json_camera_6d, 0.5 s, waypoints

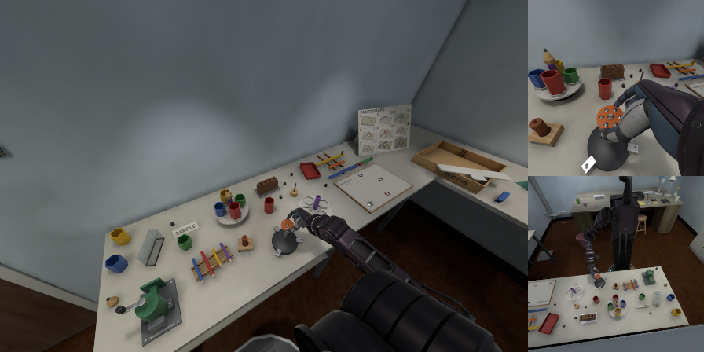R 93 178 658, -58 56 59, 11 -67 74, 28, tips 13 10 105, 13 64 105, 5 38 53, -8 36 47, -18 35 43. Base. Head -31 42. Camera 710, 0 -74 -67
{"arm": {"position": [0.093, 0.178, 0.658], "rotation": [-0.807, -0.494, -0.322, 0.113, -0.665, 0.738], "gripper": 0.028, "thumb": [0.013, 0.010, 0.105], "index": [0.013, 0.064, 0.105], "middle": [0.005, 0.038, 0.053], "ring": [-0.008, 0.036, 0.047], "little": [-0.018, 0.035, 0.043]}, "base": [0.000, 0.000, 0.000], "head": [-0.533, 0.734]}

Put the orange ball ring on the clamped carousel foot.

{"arm": {"position": [0.092, 0.223, 0.698], "rotation": [-0.807, -0.494, -0.322, 0.113, -0.666, 0.738], "gripper": 0.013, "thumb": [0.013, 0.023, 0.103], "index": [0.014, 0.052, 0.103], "middle": [0.005, 0.037, 0.053], "ring": [-0.008, 0.035, 0.047], "little": [-0.018, 0.035, 0.043]}, "base": [0.000, 0.000, 0.000], "head": [-0.533, 0.734]}
